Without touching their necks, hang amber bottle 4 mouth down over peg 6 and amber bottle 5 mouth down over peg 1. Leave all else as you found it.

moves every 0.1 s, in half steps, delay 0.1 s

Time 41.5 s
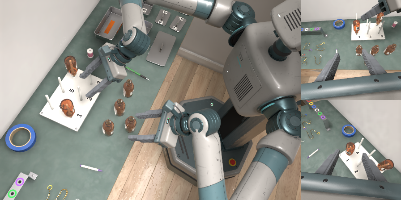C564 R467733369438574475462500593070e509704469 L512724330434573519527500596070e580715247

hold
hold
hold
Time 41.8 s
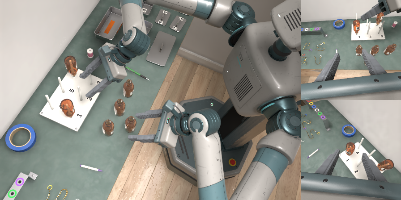C564 R467733369438574475462500593070e509704469 L512724330434573519527500596070e580715247

done
